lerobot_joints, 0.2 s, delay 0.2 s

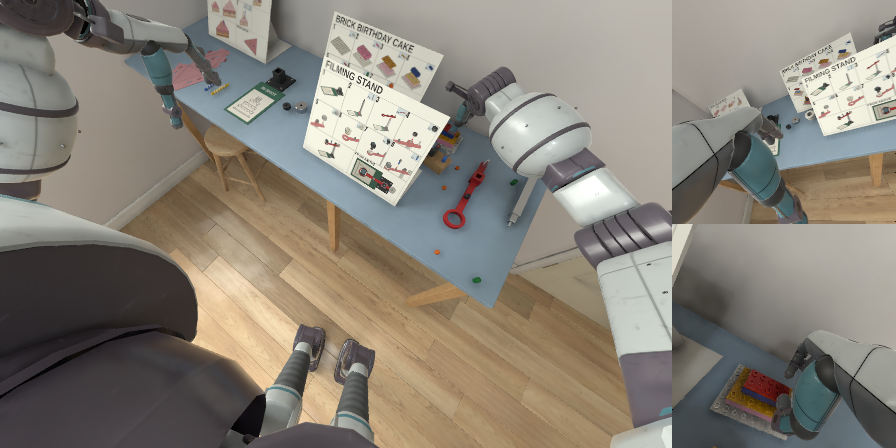R joints 79 30 -65 70 31 -65 65, 929 -194 73, 3 7 -100, 94 -35 1, 16, tips 24 32 133, 26 83 135, 9 54 93. L joints 16 57 30 136 62 -96 24, 493 449 347, 0 0 -100, -100 0 0, 119, tips 21 14 152, 30 -130 154, 6 -130 154. Torso joints 495. Base. Camera 162 19 679, 39 13 -91, 31 -95 0
{"right_j1.pos": 78.8, "right_j2.pos": 29.5, "right_j3.pos": -65.0, "right_j4.pos": 70.5, "right_j5.pos": 30.6, "right_j6.pos": -64.6, "right_j7.pos": 64.9, "right_grip.pos": 14, "right_thumb_x.pos": 23.7, "right_thumb_y.pos": 32.1, "right_thumb_z.pos": 133.1, "right_index_x.pos": 25.9, "right_index_y.pos": 83.3, "right_index_z.pos": 135.1, "right_middle_x.pos": 8.8, "right_middle_y.pos": 53.9, "right_middle_z.pos": 92.7, "left_j1.pos": 16.3, "left_j2.pos": 56.8, "left_j3.pos": 30.0, "left_j4.pos": 135.6, "left_j5.pos": 61.5, "left_j6.pos": -96.3, "left_j7.pos": 24.2, "left_grip.pos": 100, "left_thumb_x.pos": 21.4, "left_thumb_y.pos": 13.5, "left_thumb_z.pos": 151.9, "left_index_x.pos": 29.9, "left_index_y.pos": -129.6, "left_index_z.pos": 153.6, "left_middle_x.pos": 5.8, "left_middle_y.pos": -130.1, "left_middle_z.pos": 154.5, "t1.pos": 495.5, "forward.pos": 0.0, "left.pos": 0.0, "turn_left.pos": 0.0}

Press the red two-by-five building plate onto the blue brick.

{"right_j1.pos": 79.1, "right_j2.pos": 27.9, "right_j3.pos": -65.1, "right_j4.pos": 69.2, "right_j5.pos": 30.7, "right_j6.pos": -63.9, "right_j7.pos": 63.4, "right_grip.pos": 2, "right_thumb_x.pos": 24.1, "right_thumb_y.pos": 44.0, "right_thumb_z.pos": 133.2, "right_index_x.pos": 25.9, "right_index_y.pos": 76.2, "right_index_z.pos": 135.1, "right_middle_x.pos": 8.8, "right_middle_y.pos": 54.0, "right_middle_z.pos": 92.8, "left_j1.pos": 16.3, "left_j2.pos": 56.8, "left_j3.pos": 29.9, "left_j4.pos": 135.6, "left_j5.pos": 61.5, "left_j6.pos": -96.3, "left_j7.pos": 24.2, "left_grip.pos": 100, "left_thumb_x.pos": 21.4, "left_thumb_y.pos": 13.5, "left_thumb_z.pos": 151.9, "left_index_x.pos": 29.9, "left_index_y.pos": -129.6, "left_index_z.pos": 153.6, "left_middle_x.pos": 5.8, "left_middle_y.pos": -130.1, "left_middle_z.pos": 154.5, "t1.pos": 495.5, "forward.pos": 0.1, "left.pos": 0.1, "turn_left.pos": 0.0}
